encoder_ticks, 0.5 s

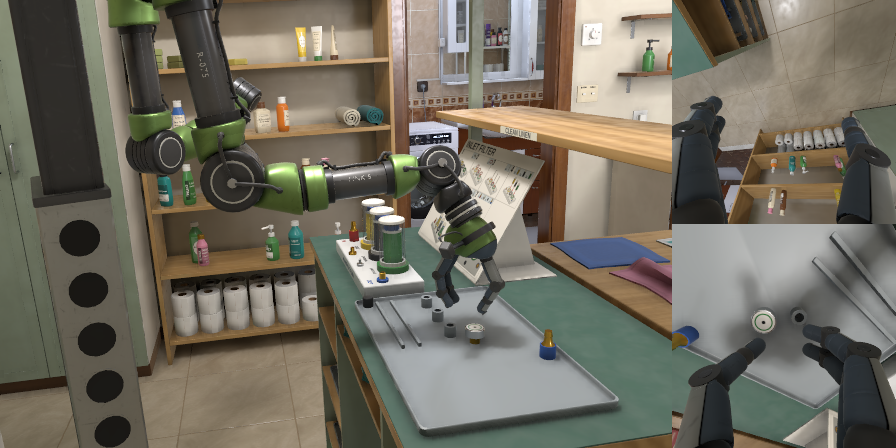R joints 19 1 93 -28 -68 -130, 470 -403 931, -2 4 -100, -42 91 5, 41, tips 0 -29 145, 12 29 147, -12 28 146. L joints 32 -5 119 -41 -113 -83, 344 461 1051, 17 10 -98, -78 62 -7, 126, tips 0 75 145, 12 -74 147, -12 -74 147. Torso joints 806. Base. Camera -161 -1171 1345, 43 86 -26, 89 -46 -5
2267,2055,3106,1731,1270,572,41,0,-29,145,12,29,147,-12,28,146,2410,1986,3407,1586,765,1108,126,0,75,145,12,-74,147,-12,-74,147,806,0,0,2048

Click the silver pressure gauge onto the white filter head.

2313,2068,3065,1734,1311,565,41,0,-29,145,12,29,146,-12,28,146,2409,1986,3406,1586,766,1109,126,0,75,145,12,-74,147,-12,-74,147,806,0,0,2048
